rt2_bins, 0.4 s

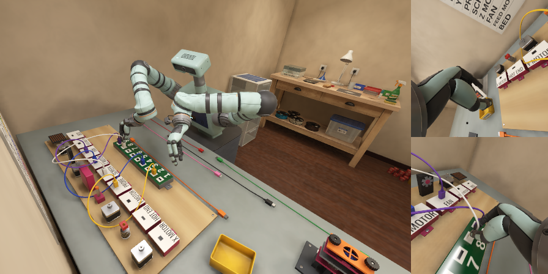R 590 -40 76, 31 0 -95, 0 -100 0, 0, tips 13 30 104, 14 46 105, 6 37 61. L 584 330 180, 9 42 -90, -87 -40 -28, 18, tips 13 -18 104, 13 -60 106, 6 -37 62. Base. Camera 911 686 565, -68 -53 -51, -67 74 12

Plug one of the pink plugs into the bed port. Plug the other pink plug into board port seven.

0 128 128 128 128 128 128 201 128 120 128 127 137 128 128 128 129 128 128 128 128 128 128 199 128 128 128 128 128 128 128 128 128 128 128 128
